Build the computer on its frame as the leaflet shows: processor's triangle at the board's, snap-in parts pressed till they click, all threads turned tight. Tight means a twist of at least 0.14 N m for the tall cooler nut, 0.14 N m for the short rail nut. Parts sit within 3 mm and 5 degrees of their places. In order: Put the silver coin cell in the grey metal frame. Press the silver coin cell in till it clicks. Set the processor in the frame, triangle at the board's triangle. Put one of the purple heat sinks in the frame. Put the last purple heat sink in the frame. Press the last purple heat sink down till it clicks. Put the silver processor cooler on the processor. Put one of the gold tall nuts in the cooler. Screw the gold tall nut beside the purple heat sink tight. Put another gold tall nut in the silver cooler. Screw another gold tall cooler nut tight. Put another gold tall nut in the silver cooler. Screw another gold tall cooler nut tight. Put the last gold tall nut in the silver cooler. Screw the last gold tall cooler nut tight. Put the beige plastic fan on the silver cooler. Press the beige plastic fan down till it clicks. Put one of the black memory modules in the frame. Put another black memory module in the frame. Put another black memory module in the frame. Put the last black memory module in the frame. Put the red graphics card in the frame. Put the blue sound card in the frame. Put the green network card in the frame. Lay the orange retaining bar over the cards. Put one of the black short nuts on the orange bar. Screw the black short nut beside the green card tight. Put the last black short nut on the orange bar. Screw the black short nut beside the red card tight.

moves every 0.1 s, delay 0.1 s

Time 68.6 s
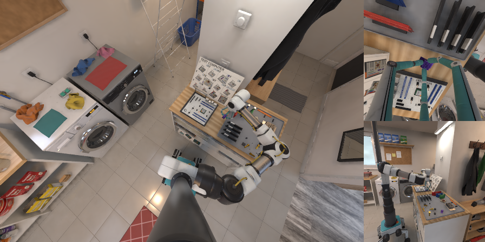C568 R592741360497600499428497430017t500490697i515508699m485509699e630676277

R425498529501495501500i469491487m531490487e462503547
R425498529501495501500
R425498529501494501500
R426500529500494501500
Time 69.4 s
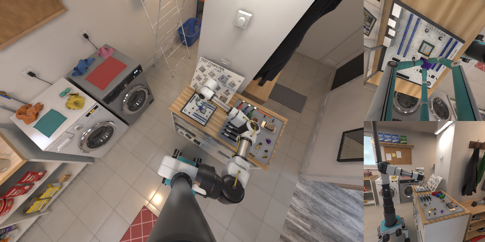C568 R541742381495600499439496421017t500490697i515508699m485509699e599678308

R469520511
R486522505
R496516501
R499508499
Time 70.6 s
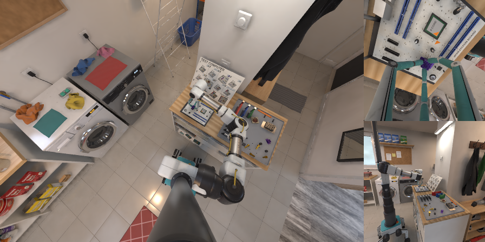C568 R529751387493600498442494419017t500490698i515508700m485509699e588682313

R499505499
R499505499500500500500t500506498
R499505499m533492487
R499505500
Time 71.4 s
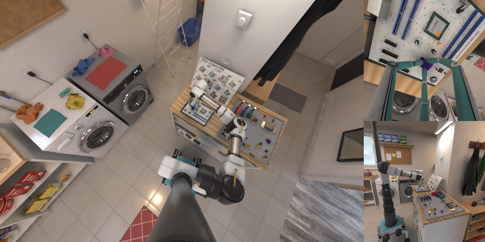C568 R529754387492600496442492419017t500490698i515508699m485509699e586683314

R499505499
R499507499
R499509499m533492486
R499511499
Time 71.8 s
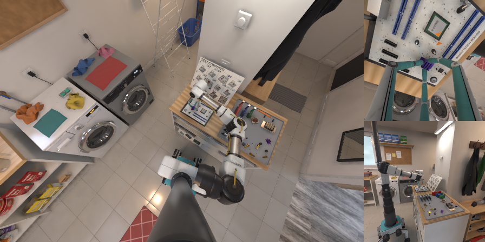C568 R529754388492600497442492419017t500491698i515509699m485510699e586683314

R499513499t500504499i466493487
R499515499t500513494i472484488m526483489
R499517498
R499517498
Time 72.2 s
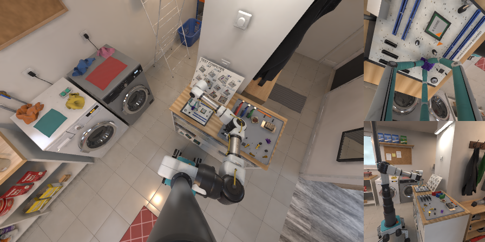C568 R530755389492600497442493419014t500494695i516507699m485508699e586684315

hold
R497514496
hold
hold
R497506496t500505500i482491494m518491494e503500499
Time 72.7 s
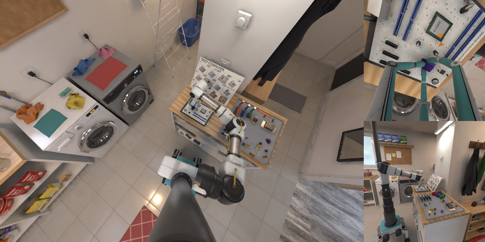C568 R530756390492600497442493419012t500496693i515506699m485506699e585684315

R497500495t500501500i496498499m504498499
R497499496t500499500i500501500m500501500
Ri501502500m499501500
Rt500499500i501502500m499502500
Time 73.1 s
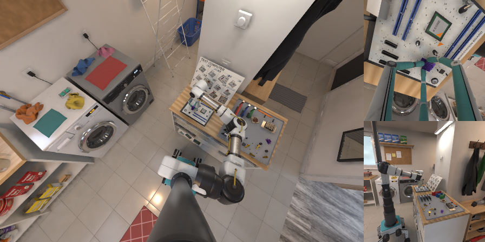C568 R529755388492600496442492419016t500494694i517506699m483506699e586683314

Rt500498500i501502500m498502500
R498500497t500492502i504504500m496504500
Rt500485504i504504500m496504500
Rt500481506i503504500
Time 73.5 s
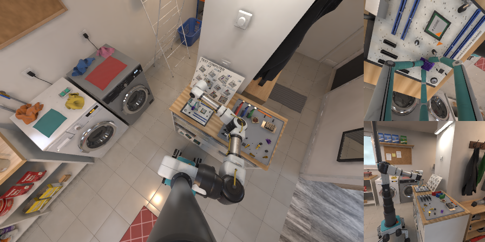C568 R529755387492600496442492419024t500490694i520510699m479510699e587683314

Rt500479507m499502500
Rt500477507i500501500
Rt500475506
R502503503t500473506
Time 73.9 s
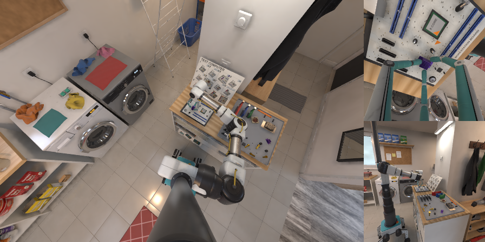C568 R529754387492600496442492419031t500485696i522512699m478512699e587683315

Rt500472506
Rt500471506
R503503504t500471505
R504492504t500470505
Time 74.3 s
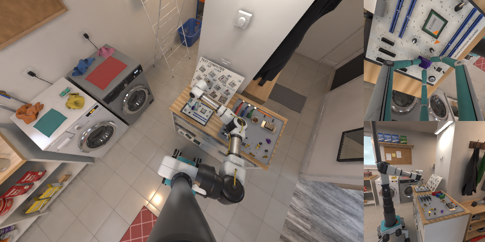C568 R529754387492600496442492419032t500483697i522512699m478512699e587682315

R506480503500501500500t500469505i500501500
R518472493499506500500t500498500i501501500m499501500
R533469481499513499500t500516498
R551477471499521498500t500517497
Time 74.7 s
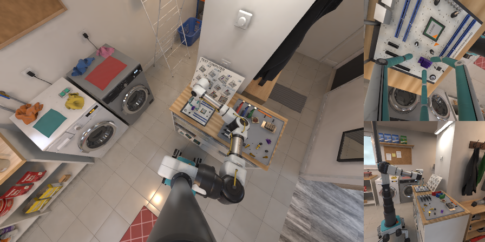C568 R533748385492600496439492421049t500460702i523513699m477513699e589680313

R562486467499526498500t500510498
R568494464498528498500
R569496463498528498500e553499456
R569497463498528498500e549498454
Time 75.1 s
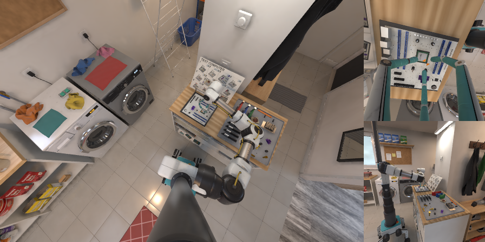C568 R554743374493600498418493444040t500473699i523513699m477513699e607681301

R568496464498528498500
R567496464498528498500
R568496463498528498500
R568496464498528498500
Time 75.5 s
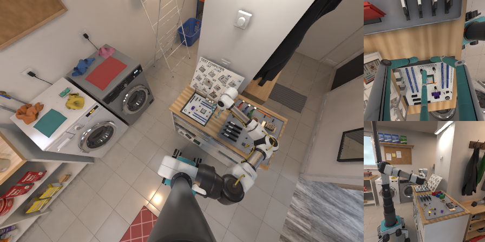C568 R578742362494600498403494475040t500473699i523513699m477513699e623680284

R568497463498528498500
R568497464498528498500
R569496464499528498500
R569496464499528498500e522486448
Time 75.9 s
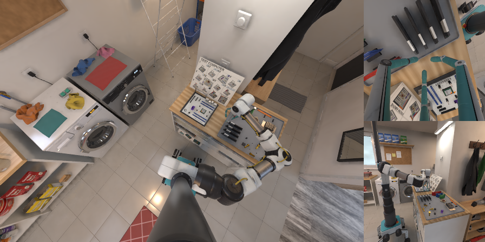C568 R603742349495600498401496509040t500473699i523513699m477513699e634678266

R569496464499528498500e519483449
R568496464499529498500e515485452
R568496464499529499500e511487456
R568496463499528499500e509487457
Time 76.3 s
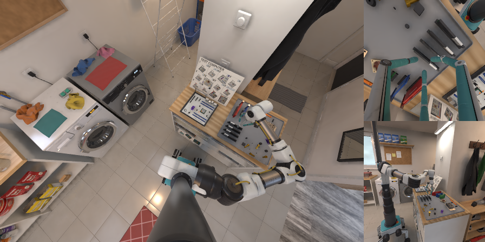C568 R627741337497600499410498543040t500473699i523513699m477513699e641673248

R569496463500528498500
R568496464500528498500
R569496464500528498500
R569496464500528498500
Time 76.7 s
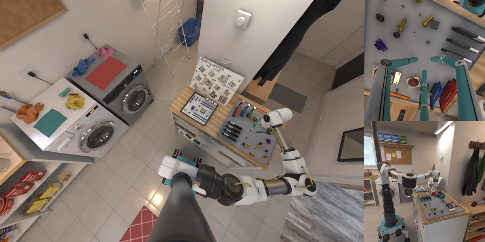C568 R651740324498600499430499571040t500473699i523513699m477513699e643668234

R569496464500528498500
R567500464500530498500
R563506466500530498500
R548518473500522499500
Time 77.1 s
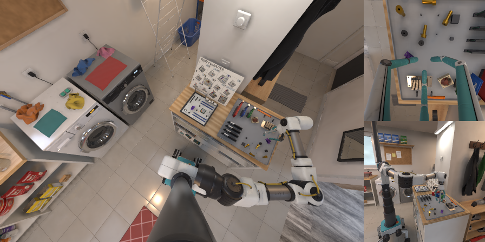C568 R676740312499600500459500591040t500473699i523513699m477513699e643665226

R532529482500512499500
R515533491e499506503
R505531496
R500518499
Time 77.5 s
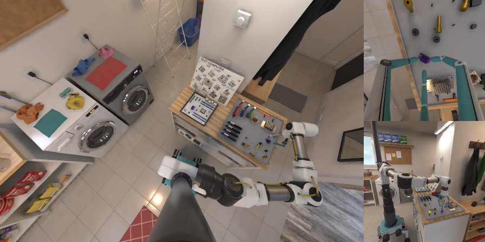C568 R687750305499600500473500596040t500473699i523513699m477513699e643667224

hold
R498501500
hold
hold
R498505500
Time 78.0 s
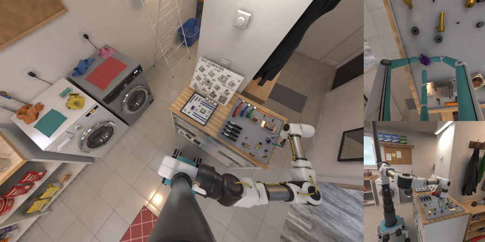C568 R687754306500600500473500596040t500473699i523513699m477513699e643667225

R497510500
R497514499
R497512499
R498507500
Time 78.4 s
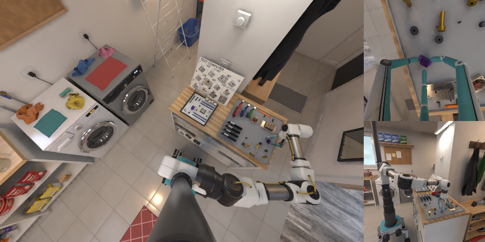C568 R687757306500600500473500596040t500473699i523513699m477513699e643668225

R498502500
hold
Rt500502500i498499500m502499500
Rt500504500i496498500m504498500
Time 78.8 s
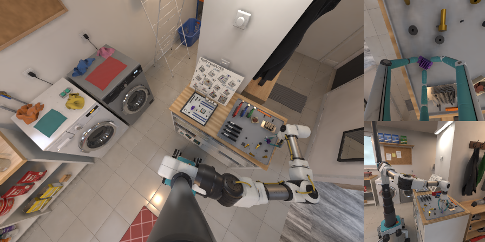C568 R686759306500600500473500596040t500473699i523513699m477513699e643669225

Rt500504500i496498500m504498500
Rt500504500i496497500m504498500
Rt500504500i496497500m504498500
Rt500504500i496498500m504498500
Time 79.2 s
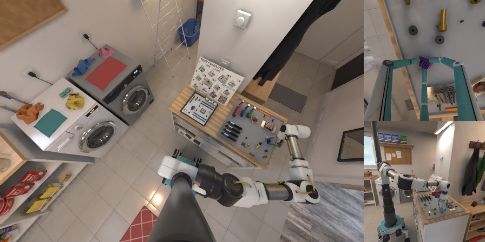C568 R686759306500600500473500596029t500479699i518510699m482511699e643669225

Rt500504500i499500500m500500501
Rt500504500i500501500m499500500
Rt500504501
Rt500501500i498499499m503499499
